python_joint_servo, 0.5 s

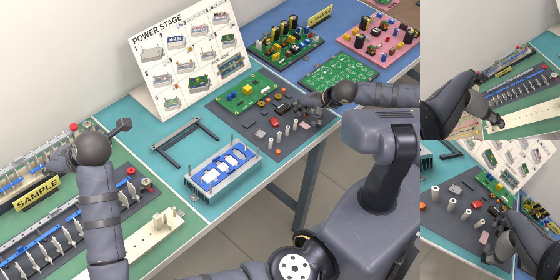R joints 45 77 -59 112 54 -51 40, 511 -370 21, 0 0 -100, 100 6 0, 27, tips 16 18 107, 16 75 107, 7 44 75, -10 40 66, -21 39 60. L joints 98 67 -59 93 74 -97 30, 540 420 353, 0 0 -100, -99 -17 0, 96, tips 15 12 123, 21 -106 124, 4 -106 125, -13 -107 122, -28 -104 102. Torso joints 628. Base. Camera -208 688 1333, 49 -44 -75, -65 -76 1
right.servo_j([0.790, 1.342, -1.035, 1.952, 0.936, -0.883, 0.692])
right.gripper.move(0.027)
right.move_thumb(0.016, 0.018, 0.107)
right.move_index(0.016, 0.075, 0.107)
right.move_middle(0.007, 0.044, 0.075)
right.move_ring(-0.010, 0.040, 0.066)
right.move_little(-0.021, 0.039, 0.060)
left.servo_j([1.713, 1.166, -1.035, 1.631, 1.292, -1.694, 0.530])
left.gripper.move(0.096)
left.move_thumb(0.015, 0.012, 0.123)
left.move_index(0.021, -0.106, 0.124)
left.move_middle(0.004, -0.106, 0.125)
left.move_ring(-0.013, -0.107, 0.122)
left.move_little(-0.028, -0.104, 0.102)
torso.move(0.628)
base.move(0.000, 0.000, 0.000)

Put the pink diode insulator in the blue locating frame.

right.servo_j([0.767, 1.330, -1.044, 1.936, 0.906, -0.859, 0.703])
right.gripper.move(0.026)
